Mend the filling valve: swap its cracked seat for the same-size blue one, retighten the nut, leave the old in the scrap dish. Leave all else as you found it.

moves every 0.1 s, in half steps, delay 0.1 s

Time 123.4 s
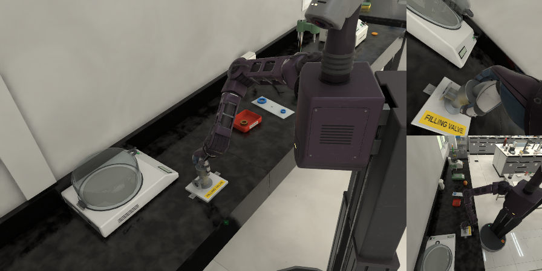C537 R473719489500600500425500566056t514505605i518574606m503573605r489569603l477571592e520633518

R504498498500380500500t499498500i500502500m500502500e566476549
R504498498500376500500
R503498499500376500500
R501498498499376502500
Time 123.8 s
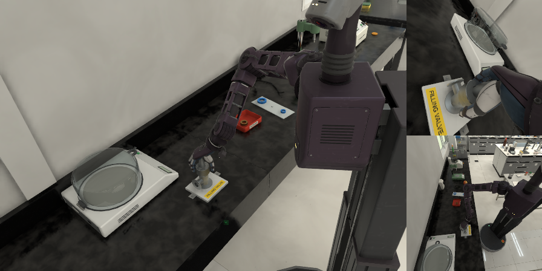C537 R473719489500600501400500491061t513502605i518576606m503576605r489576603l477576591e529627525

R499498497499376502500
R499498497497376501500
R498496499500378500500e447488471
R500496500500376500500e460514470
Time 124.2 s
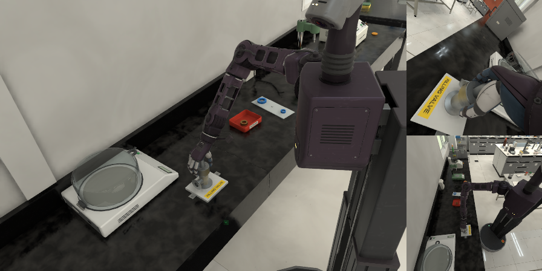C537 R473719488499600499440499420061t513502605i518576606m503576605r489576603l477576591e522621522

R503498502501376498500e467538467
R505502503502378497500t500504500i500495500m500495500r500495500l500496500
R502502501501378498500t500509500i500491500r500491500l500495500e445550441
R499498497501378498500i500496500m500495500r500496500l499496500
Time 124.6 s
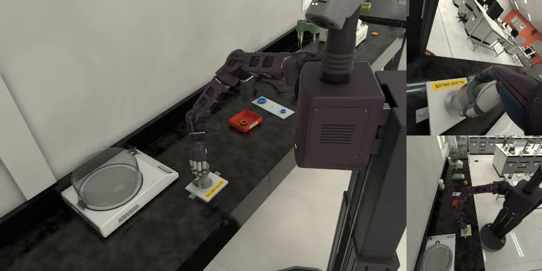C537 R474719489499600499519499402053t513506605i518571606m503572605r489572603l478571593e513629514

R501498498501390498500t500503500i500496500m500495500r500496500l499500499
R499498497500404500500t499505500m500498500r500496499l499498498
R499498497500440500500t500520497i500489499m501495499
R500498496502478501500t501534492i500483497m501492498
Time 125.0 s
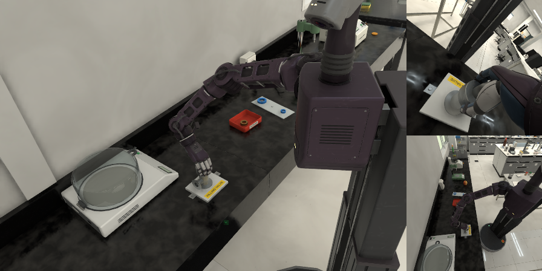C537 R474719489500600499573499432048t514508605i518569606m503569605r489566602l477566592e505633503

R500500496502522501500t501536490i499481497m501491498r500499500
R502500494500558500500t500535490i499480496m500488497r500497500l500498500
R502500494500590500500t500530493i499482497m500489498r500496500l500497500
R502500494500610500500t500524495i499485498m500491499
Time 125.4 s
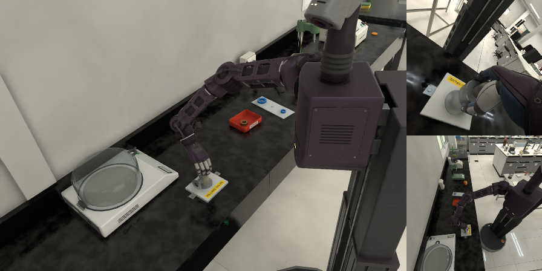C537 R474719489500600500548500412046t514510605i518568605m503569605r489564602l477565591e509632509

R500498493500620500500t499518497i499489498m500493499
R499498494500622500500t499514498i499491499m500495499r500499500
R498498496500622500500t499510499i499494500
R497498498499624502500t500509500i499495500m500497500r501500500
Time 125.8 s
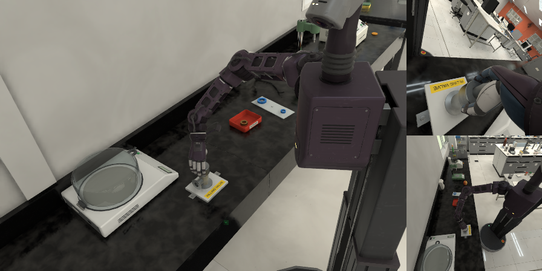C537 R474719489501600500470501405047t513508605i518568605m503569605r489563602l477564591e522627521

R498498496499624502500m500496500
R497498498499624502500t501516498i499492499m500495499e498464506
R496498500499624502500t502523496i499489498m500493499r500499500e497486501
R497500501503624499500t503530494i500486498m501492499r500498500
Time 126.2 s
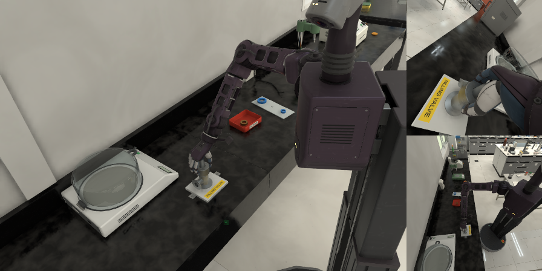C537 R473719488500600499409499459047t513508605i518567605m503568605r490563602l477564591e524621524

R499500502503622499500t502528494i500487498
R499500502503622499500t501524496i499488499m500493499
R499500502501622498500t501519497i499490499m500493499e472544470
R502500501501620498500t500516498i499491499m500494499
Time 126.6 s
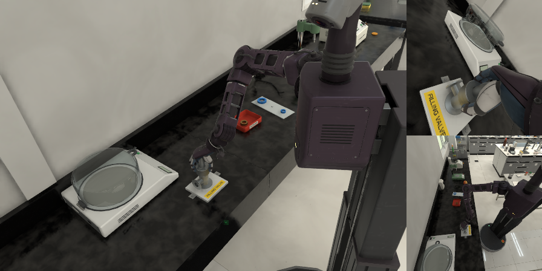C537 R473719488500600499408500540047t513509605i518568606m503569606r490563602l477564591e522628520

R502500501503604499500t500513499i499492499m500495499r500499500e461534461
R503500499503586499500t500512499
R503500499503550499500t499511499i499493499
Rt499513498i499492499
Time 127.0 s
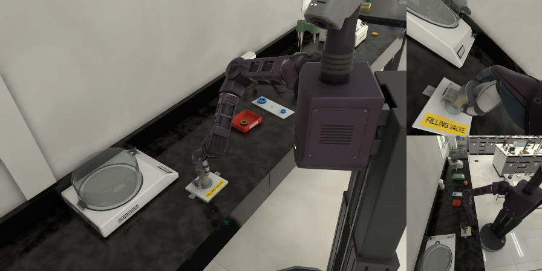C537 R472719489500600500445500584047t514509605i518568605m503569606r490563602l477564591e515634514

R506498499500504500500t500516498i499491499m500494499
Rt500517498i499490499
Rt499517498m500493499
R502498497i499489499r500498500
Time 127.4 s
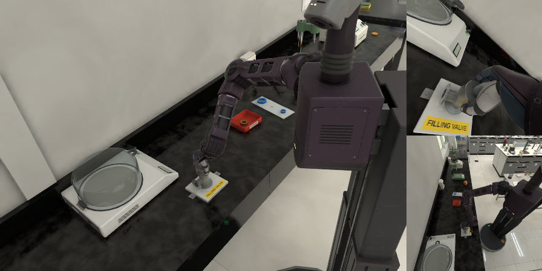C537 R473719489500600500447500585047t514509605i518569605m503569606r490563602l477564591e515634514

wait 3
R503498499t499510499i500493499m500496499r500499500
R503500499500496500500t500502500i500499500m500499500r500499500
R504500498500476500500t500498500i500502500m500502500r500502500l500502500
R504498498500450500500t500496500i500504500m500504500r500504500l500504500
R501498498500416500500t499493500i500506500m500507500r500511500l500509500
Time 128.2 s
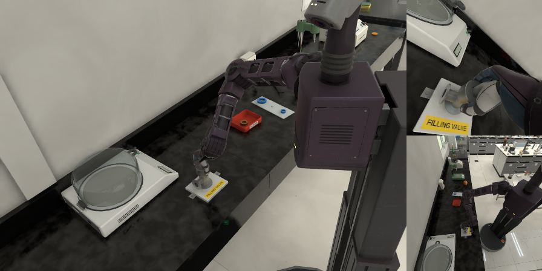C537 R473719489500600500440500580051t515508605i518571605m503571606r489564602l477565591e517633515

R501500498500392500500t498495500i500505500m500505500r500512500l500512499e561482549
R502498497500380500500i499503500m500502500r500508500l500508499
R504498498499374502500t499500500i499500500l500504500e563478543
R501496498499374502500
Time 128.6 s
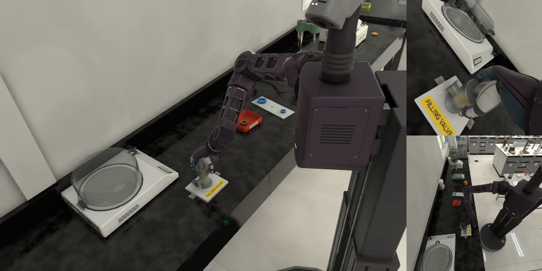C537 R473719488501600500402501522061t513502605i518576605m503576606r489576603l477576591e528629524

R501498498499376502500i500499500
R498496499499376502500
R498498499499376502500t499500500
R500496500499374502500e449490472
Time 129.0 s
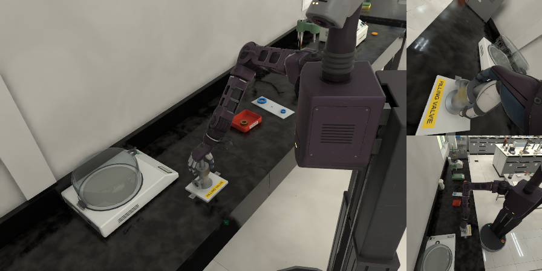C537 R473719488500600500418500443060t513503605i517576605m503576606r489576603l477577591e524622523

R501496498500374500500e462516471
R506500502501374498500e467542467
R505500503503376499500t500505500i500495500m500495500r500496500l500495501e459550457
R505500503503376499500t500509500l500493501
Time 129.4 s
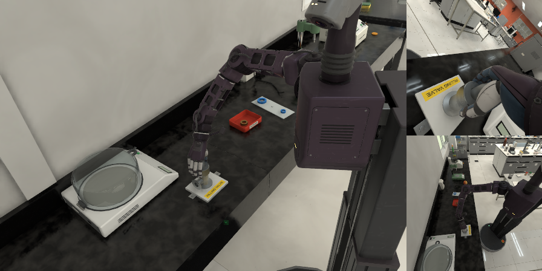C537 R473719488499600499487499401060t512503605i518575605m503576606r489576603l477577591e517628517

R502500501503378499500t500504500i500495500m500495500r500496500
R500500500501388498500t500498500i500495500m500495500r500496500l500497500
R499498497501402498500t500506500i500497500m500498500r500494500l500497500
R501496498501438498500t501522497i500490499m500495499
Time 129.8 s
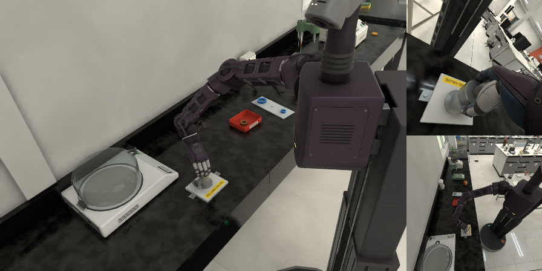C537 R473719489500600499561499420051t513506605i517570605m503569606r489570603l477569592e505633504

R501498498503478499500t502535492i500483498m501492498
R503498499502522501500t502536490i500480496m501491497
R504498498500556500500i499478496m501488497r500496500l500497500
R505498496500582500500t502530493i499480497m500489498
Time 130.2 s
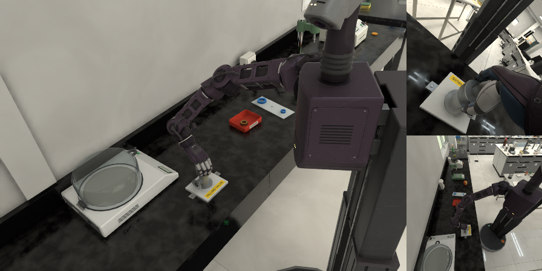C537 R473719489500600500567500426046t512510605i519569605m503569605r489566603l477567592e506632505

R503498495500594500500t503525495i498485498m500492499
R502498497500600500500t503519497i499488499m500494499l500499500
R502498497500600500500t503514498i499491499m500495499
R500498496500600500500t503510499i499493499m500496499e556476550
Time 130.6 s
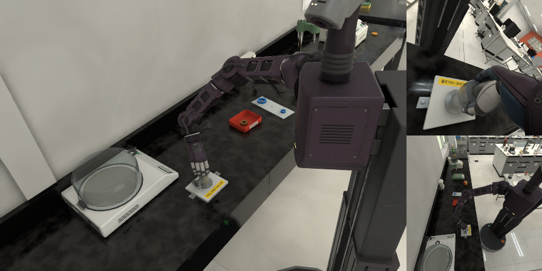C537 R473719489500600500511500401047t512509605i518569605m503569605r489563603l477565592e517630517

R500498496500600500500t503508500i499494500m501497500
R502498497499602502500t503511500i499493500m501496500
R502498497499602502500t502516498i499490499m500495499
R502498497499602502500t503523496i499487498m500493499
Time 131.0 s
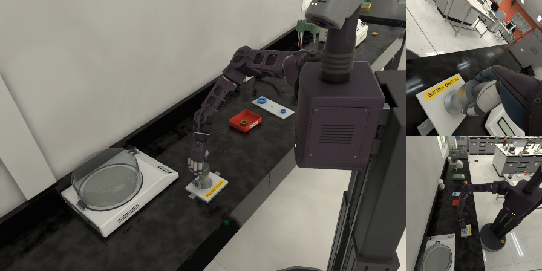C537 R473719489500600500447500415048t512508605i518569606m503569605r489563603l477565592e525625523

R499498497500600500500t504531493i499482497m500491498
R499498497500594500500t505537490i500479496m501489498e497490501
R499498497500580500500t505538489i500478496
R503498499500550500500t505539488i499478495m501488497r500499499l500499500e510512504
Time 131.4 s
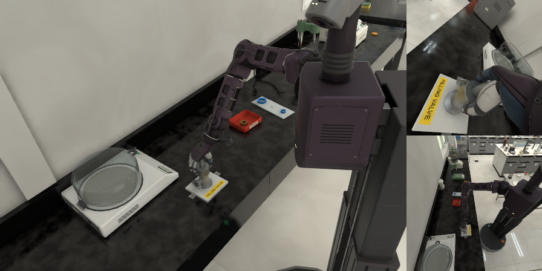C537 R473719489499600500407499464046t512509605i518568605m503568605r489563603l477565592e525622524

R501498498500522500500i498477495
hold
hold
hold
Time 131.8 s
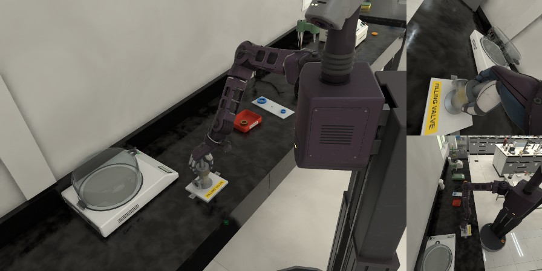C537 R473719489500600500402500478046t513510605i518569605m503569605r489562602l477564592e525623524

hold
hold
R499496494
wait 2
R500496496500516500500e508508503
R500496496500530500500e514518504
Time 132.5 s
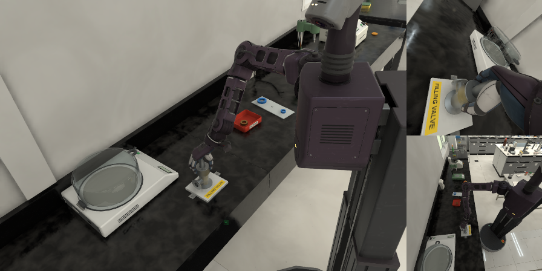C537 R473719489500600500402500479046t513510605i518569605m503568605r489562602l477564592e525623524

R500498496500538500500e517526504
R499498497500540500500t504538488m501487497r501496500
R499496497500542500500
R500496496500542500500
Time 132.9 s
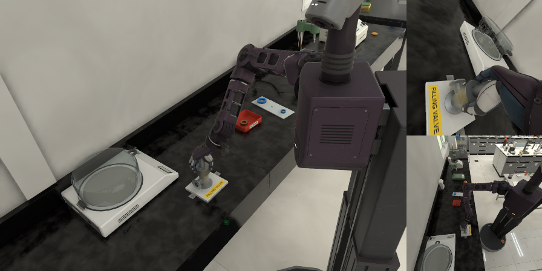C537 R473719489500600500400500504046t513510605i518569605m503568605r490561602l477564592e527627524

R500498496500542500500
R500498496500540500500
R500496496500540500500
R500498496500540500500t506537489i499477495r500497499e484514485
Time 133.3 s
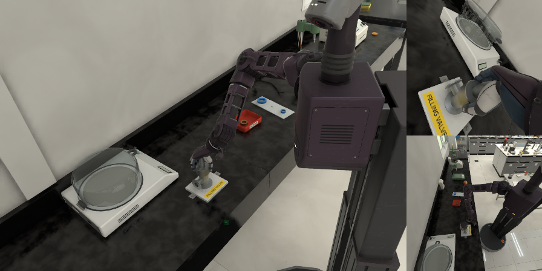C537 R473719489500600500405500531046t511510605i518569605m503569605r490562602l477564592e525631522

R499498497500542500500
R501496498501542498500t508536489i499478495m500487497r500495499
R502496497501542498500t510535490i499479496r500496499
R502498497502540501500
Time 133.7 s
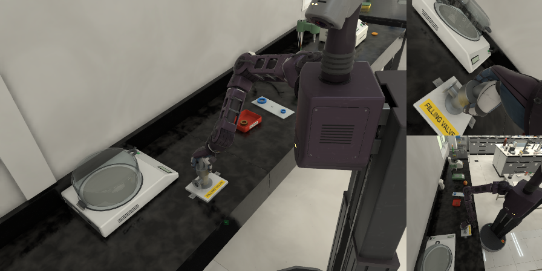C537 R473719489500600500416500555046t509510604i518568605m503569605r489562602l477564592e522633519

R502496497502532501500
R502496497500524500500t513534491i498480496m500488498e488504490
R502496497500518500500
R502498497500494500500t515533491
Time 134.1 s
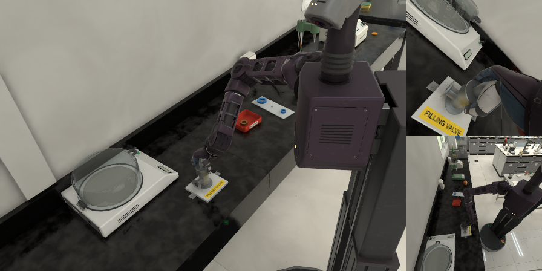C537 R473719488500600500428500569046t507510604i519568605m504569606r489563602l477564592e520635517

hold
Rt516534491m500487497
hold
R500498496
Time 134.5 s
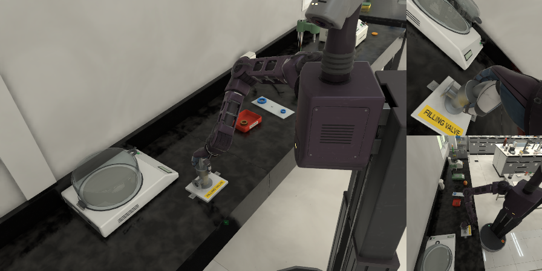C537 R473719489500600500424499565046t510510604i519568605m503569606r489562602l477564592e521635518

Rt508519497i498488499m500493499r500498500
R500496496t501502500i500499500m500499500r500499500
Rt500498500i500502500m500502500r500502500l500502500
Rt501496500i500504500m500504500r500504500l500505500
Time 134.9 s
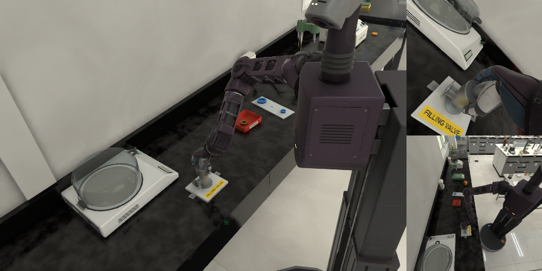C537 R473719489500600500425500566050t509508604i519570606m503570606r489563602l477564592e521634518

Rt502490499i500509500m500509500r500511500l500510500
Rt502480498i499517499m500521499r501524500l500520495
Rt502485498i499513499m500516499r501519500l500517494
Rt501492499i499506499m500507499r500512499
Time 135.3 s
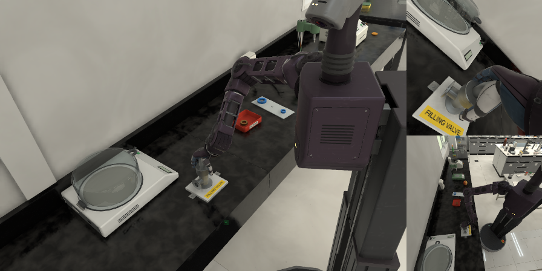C537 R473719488500600500425500566081t512491603i519586605m503588605r490584603l476583588e521634518

R501492498t501500501i499501500r500504499
R501480498500496500500
R501462498500492500500
R501444498500488500500
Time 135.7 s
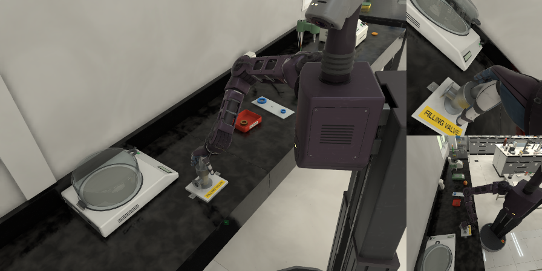C537 R473715488500600500423500564081t513491604i518587605m503588605r490587602l477584588e522632519

R501424498500486500500
R502408497500482500500
R508406495496482502500
R518420495488486507500e551454535
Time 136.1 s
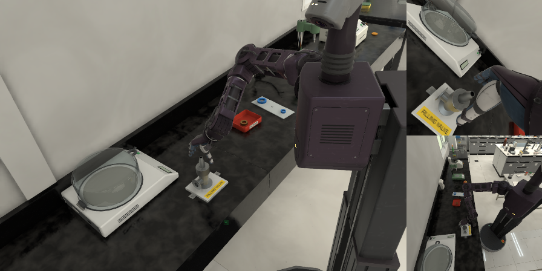C537 R473699488499600499417499556081t513491604i518587605m503588605r490587602l477585588e528624525

R529440492478490512500e566466535
R537458490470494517500
R542468489467498519500
R544472487467500519500
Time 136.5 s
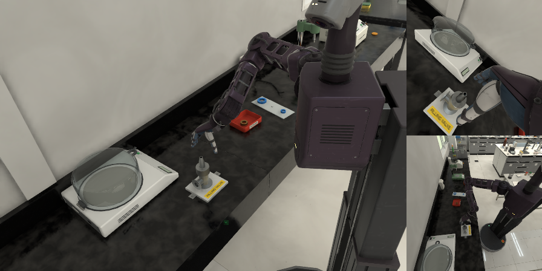C537 R479689486489598482414500552081t513491604i518587605m503588605r490587602l477585588e542619531

R541474488467500519500
R538476489469500518500
R534480491473500516500
R527484491478500512500
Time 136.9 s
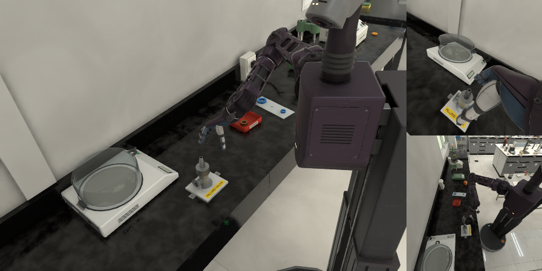C537 R487684484477590463414500552081t513491604i518587605m503588605r490587602l477585588e557618534

R521488492483500508500
R513492494488500507500
R508496495
hold
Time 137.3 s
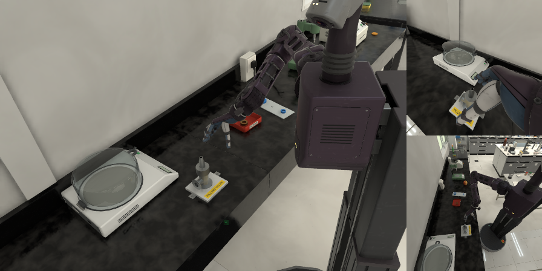C537 R490683483473585455414500552081t513491604i518587605m503588605r490587602l477585588e563617534

hold
R498500499500500500500
hold
hold
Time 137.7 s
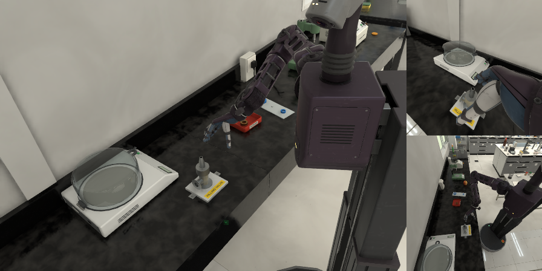C537 R490683483473585455414500552081t513491604i518587605m503588605r490587602l477585588e564617534

hold
hold
hold
hold
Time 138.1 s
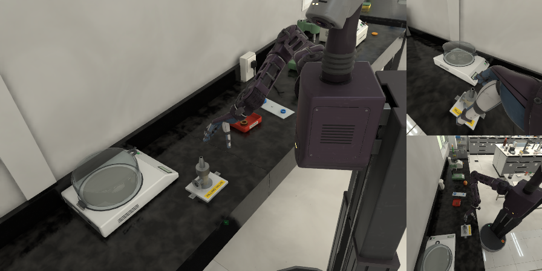C537 R490683483473585455414500552081t513491604i518587605m503588605r490587602l477585588e564617534

hold
hold
hold
hold
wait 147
done
